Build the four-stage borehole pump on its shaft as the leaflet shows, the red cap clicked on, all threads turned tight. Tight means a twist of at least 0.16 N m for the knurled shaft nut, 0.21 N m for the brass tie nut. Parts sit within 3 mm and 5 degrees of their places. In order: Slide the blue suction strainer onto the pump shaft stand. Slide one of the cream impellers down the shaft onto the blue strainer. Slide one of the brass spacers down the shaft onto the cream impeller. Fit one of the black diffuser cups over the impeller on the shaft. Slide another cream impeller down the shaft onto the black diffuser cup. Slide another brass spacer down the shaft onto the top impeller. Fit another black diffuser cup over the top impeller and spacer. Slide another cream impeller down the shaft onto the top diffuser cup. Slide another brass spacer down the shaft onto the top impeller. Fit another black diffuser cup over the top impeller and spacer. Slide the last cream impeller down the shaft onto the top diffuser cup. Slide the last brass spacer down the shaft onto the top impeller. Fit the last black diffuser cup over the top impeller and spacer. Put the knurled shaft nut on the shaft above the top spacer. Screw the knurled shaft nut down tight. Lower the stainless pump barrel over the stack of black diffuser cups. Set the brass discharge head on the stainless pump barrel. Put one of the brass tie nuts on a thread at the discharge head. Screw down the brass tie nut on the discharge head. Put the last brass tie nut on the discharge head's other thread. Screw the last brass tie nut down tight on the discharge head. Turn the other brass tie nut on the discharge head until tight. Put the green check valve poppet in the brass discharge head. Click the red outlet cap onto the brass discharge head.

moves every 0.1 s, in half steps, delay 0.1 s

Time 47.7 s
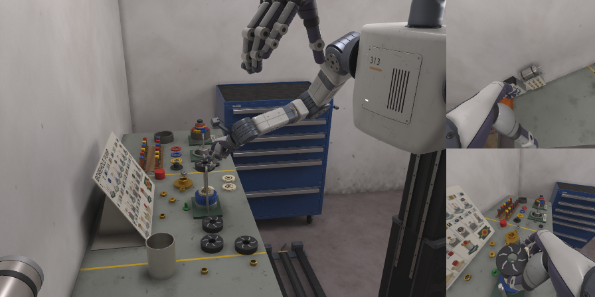C522 R488647568447584494487499599045t515506624i515587626m507545563r490542556l478542551e585597590 L525521386500600500592500539096t515512623i521394624m504394625r487393622l472396602e605511348

R502534501
R500544500e502512490
R500554500e501514487
R500560500e501518483
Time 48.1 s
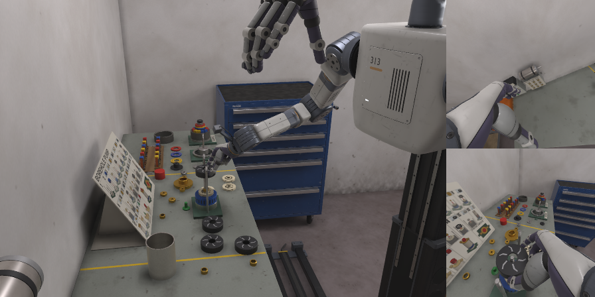C522 R488655568446584494487499599045t515506624i515587626m507545563r490542556l478542551e586600588 L525521386500600500592500539096t515512623i521394624m504394625r487393622l472396602e605511348

R500564500e502522479
R500562500e500522478
R500554500e499518480
R502546501
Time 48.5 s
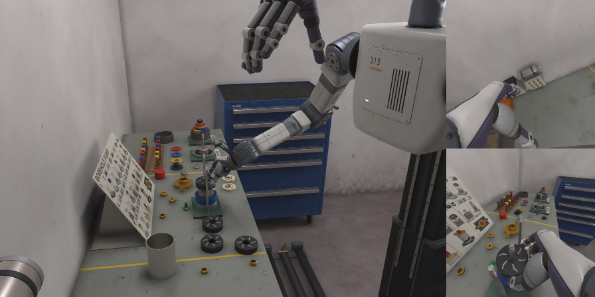C522 R488668568446584494487499599045t515506624i515587626m507545563r490542556l478542551e586604584 L525521386500600500592500539096t515512623i521394624m504394625r487393622l472396602e605511348

R500536500
R500526500t500513500i501487500r500501500
R502514501t500504500i500496500r500501500
Rt500499500i500501500r500499500
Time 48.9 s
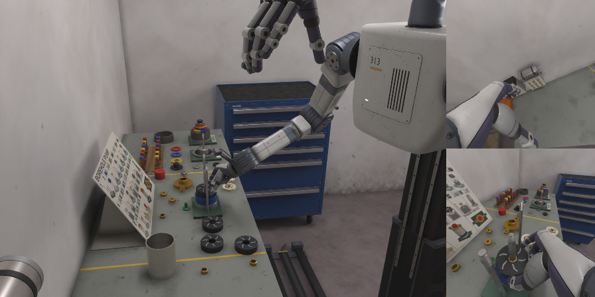C522 R488673568446584494487499599045t515506624i515587626m507545563r490543556l478542551e586606581 L525521386500600500592500539096t515512623i521394624m504394625r487393622l472396602e605511348

R500500500t500497500i500503500r500499500
Rt500496500i500504500
hold
Rm500499503r500499502l500499501
Rm500499506r500499506l501497503
Ri500501500r500499505l501498505
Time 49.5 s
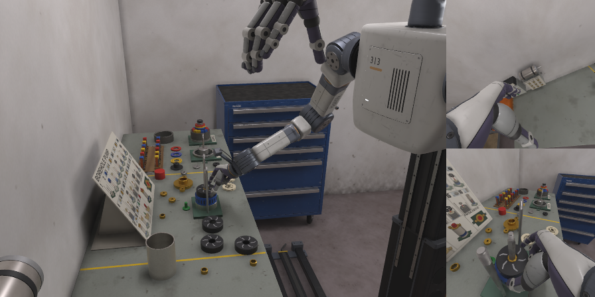C522 R488674568446584494487499599052t515502624i515592626m507545564r490541557l478541551e586606581 L525521386500600500592500539096t515512623i521394624m504394625r487393622l472396602e605511348

Rm500500506
Rm500500505r500500502l500500502
Rm500499505r500500502l500500502
R510496502t500505500i500496500r500500504l500500504
